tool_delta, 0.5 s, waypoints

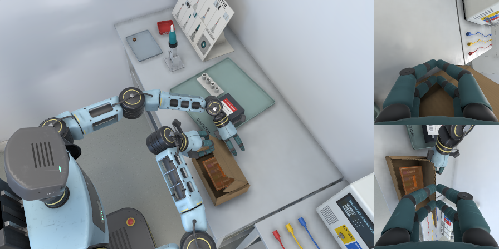R 68 906 458, 64 71 29, 64 -71 29, 0, tips 19 -7 131, 19 6 131, -19 5 131, -19 -7 131. L 206 1093 532, 49 70 -51, 11 -63 -77, 0, tips 19 6 131, 19 -7 131, -19 -6 131, -19 6 131. Base. Camera 1174, 0 86 51, 100 0 0

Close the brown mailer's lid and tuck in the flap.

R501481504499500500500t500504498i500492497m500490496r500508496 L500500500500500500500t500498499i500504498m500505497r500495497 B500500500
